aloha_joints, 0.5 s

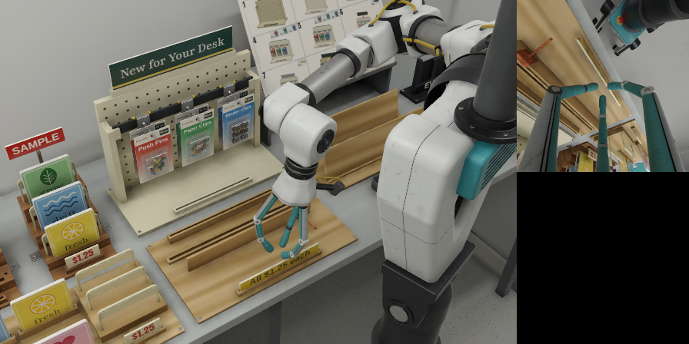R joints 69 40 -96 126 -119 75 165, 314 -31 75, 8 16 -98, -24 96 13, 21, tips 0 -17 199, 15 8 199, -15 8 199. Torso joints 501. Base. Camera -210 652 1048, 48 -57 -66, -76 -65 0
[1.201, 0.699, -1.671, 2.203, -2.085, 1.317, 2.885, 0.12, 0.000, -0.017, 0.199, 0.015, 0.008, 0.199, -0.015, 0.008, 0.199, 0.501, 0.000, 0.000, 0.000]

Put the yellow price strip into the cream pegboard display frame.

[1.175, 0.696, -1.692, 2.181, -2.121, 1.291, 2.880, 0.12, 0.000, -0.017, 0.199, 0.015, 0.008, 0.199, -0.015, 0.008, 0.199, 0.502, 0.000, 0.000, 0.000]
